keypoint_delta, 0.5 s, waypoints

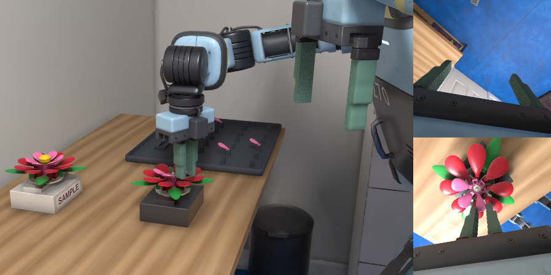R -34 368 927, 0 100 0, 71 0 71, 16. L 139 139 561, -1 100 0, 27 0 -96, 110. Base. Camera 470, 1 31 95, 100 -2 0

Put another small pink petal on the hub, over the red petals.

R500499500489500490511500510 L500500500
